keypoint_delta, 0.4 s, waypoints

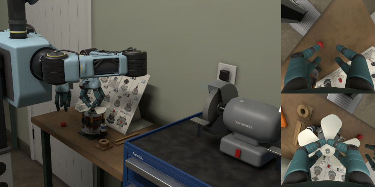R -199 555 1465, 3 100 2, -94 2 34, 1, tips 19 -12 128, 19 5 126, -19 21 130, -19 -23 131. L -353 615 1579, 0 100 0, 3 0 100, 38, tips 19 27 131, 19 -27 132, -19 -27 132, -19 27 131. Base. Camera 705, 1 32 95, 100 -3 0

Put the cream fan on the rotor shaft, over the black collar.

R500496500511501495491501502t500496501i500507503m500493498r500510498 L500500499499500497500500506t500499500i500500500m500500500r500500500 B500500500
